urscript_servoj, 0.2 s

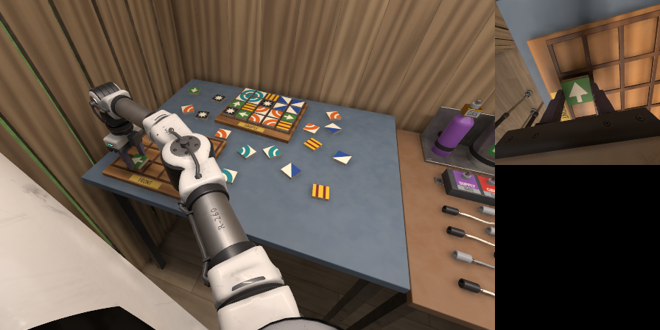R joints -51 90 -93 34 -87 88 -18, 506 659 53, 0 0 -100, 97 23 1, 49. Torso joints 631. Base. Head 34 46. Camera 237 45 604, 58 38 -72, 55 -83 0
servoj([-0.8913, 1.5679, -1.6313, 0.5952, -1.5269, 1.5291, -0.3144])
rq_move(141)
set_torso([0.631])
set_base([0.000, 0.000, 0.0000])
set_head([0.5856, 0.8002])

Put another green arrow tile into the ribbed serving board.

servoj([-0.8923, 1.5636, -1.6324, 0.5932, -1.5281, 1.5252, -0.3154])
rq_move(164)
